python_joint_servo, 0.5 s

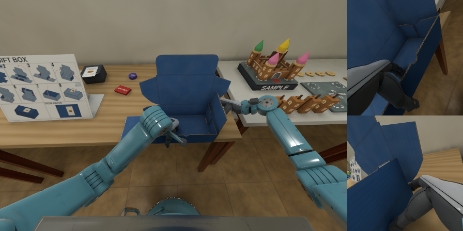R joints 35 35 -19 83 94 -67 11, 525 -174 857, -32 81 -49, 95 30 -12, 93, tips 13 -7 124, 21 101 125, 4 101 125. L joints 35 5 -47 117 9 -106 32, 416 11 824, -15 7 -99, -93 34 17, 76, tips 16 -5 125, 21 -101 124, 4 -92 125. Torso joints 252. Base. Head 0 52. Camera 164 0 1300, 62 0 -78, 0 -100 0
right.servo_j([0.614, 0.611, -0.324, 1.449, 1.649, -1.167, 0.184])
right.gripper.move(0.093)
right.move_thumb(0.013, -0.007, 0.124)
right.move_index(0.021, 0.101, 0.125)
right.move_middle(0.004, 0.101, 0.125)
left.servo_j([0.616, 0.095, -0.824, 2.035, 0.162, -1.844, 0.561])
left.gripper.move(0.076)
left.move_thumb(0.016, -0.005, 0.125)
left.move_index(0.021, -0.101, 0.124)
left.move_middle(0.004, -0.092, 0.125)
torso.move(0.252)
base.move(0.000, 0.000, 0.000)
head.move(0.001, 0.901)

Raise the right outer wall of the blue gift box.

right.servo_j([0.717, 0.606, -0.371, 1.353, 1.685, -1.288, 0.489])
right.gripper.move(0.096)
right.move_thumb(0.015, -0.008, 0.124)
right.move_index(0.021, 0.102, 0.125)
right.move_middle(0.004, 0.102, 0.125)
left.servo_j([0.618, 0.086, -0.821, 1.977, 0.188, -1.872, 0.552])
left.gripper.move(0.075)
left.move_thumb(0.015, -0.003, 0.125)
left.move_index(0.021, -0.094, 0.126)
left.move_middle(0.004, -0.093, 0.126)
